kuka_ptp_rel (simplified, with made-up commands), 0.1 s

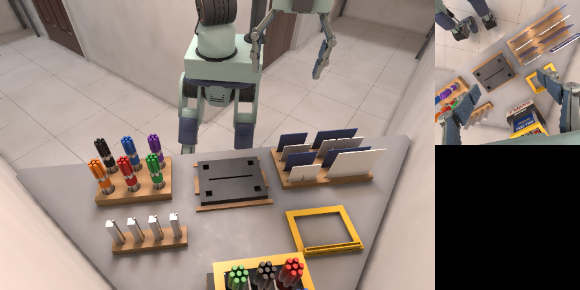R joints -26 5 3 102 0 73 33, 391 197 344, 0 0 -100, 7 100 0, 112. Torso joints 362. Base. Camera 887 119 625, -68 -9 -73, -13 99 0

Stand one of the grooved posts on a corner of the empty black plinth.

PTP_REL {A1 1.36, A2 1.37, A3 -1.29, A4 -0.27, A5 0.18, A6 -1.04, A7 0.84}
GRIP(79.0)
